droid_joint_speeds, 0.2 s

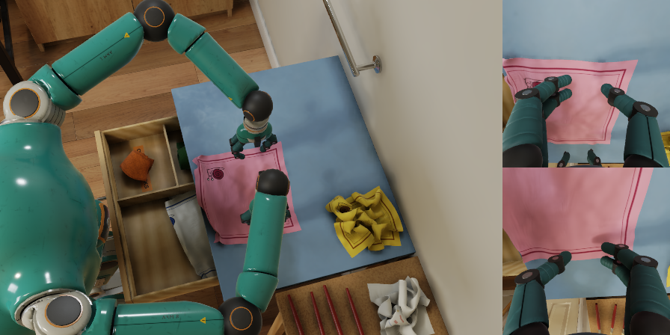R joints 103 40 -70 85 84 -90 69, 544 -46 817, 0 1 -100, 100 -4 -1, 43, tips 0 -31 145, 12 30 147, -12 29 147. L joints 124 54 -108 87 -72 66 49, 565 152 817, 0 1 -100, 100 -6 0, 43, tips 0 31 145, 12 -29 147, -12 -29 147. Torso joints 390. Base. Camera 324 -467 2180, 15 38 -91, 96 -26 5

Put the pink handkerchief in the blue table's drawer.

[0.00, -0.03, -0.01, -0.09, -0.01, 0.00, -0.02, 0.65, 0.000, 0.000, 0.000, 0.000, 0.000, 0.000, 0.000, 0.000, 0.000, -0.03, -0.06, 0.02, -0.13, 0.04, 0.03, -0.08, 0.66, 0.000, 0.000, 0.000, 0.000, 0.000, 0.000, 0.000, 0.000, 0.000, 0.000, 0.000, 0.000, 0.00]
